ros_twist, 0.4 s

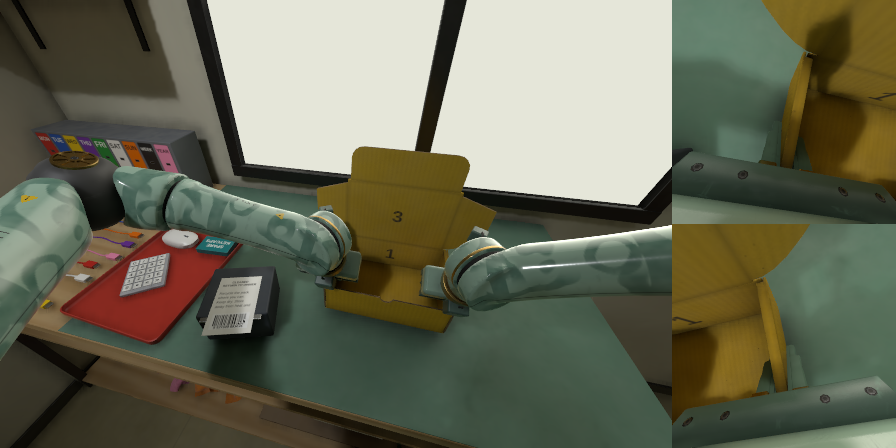R 574 -109 32, 51 0 -86, 0 -100 0, 9. L 574 111 31, 49 1 -87, 1 -100 0, 9. Base. Head 14 38. Camera 219 21 457, 76 19 -62, 24 -97 0

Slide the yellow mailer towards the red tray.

right_twist: {linear: {x: 0.000, y: 0.000, z: 0.000}, angular: {x: 0.00, y: 0.00, z: 0.00}}
right_gripper: {position: 0.000}
left_twist: {linear: {x: 0.000, y: 0.000, z: 0.000}, angular: {x: 0.00, y: 0.00, z: 0.00}}
left_gripper: {position: 0.000}
cmd_vel: {linear: {x: 0.018, y: 0.008}, angular: {z: 0.048}}
head: {pan: 0.00, tilt: 0.00}
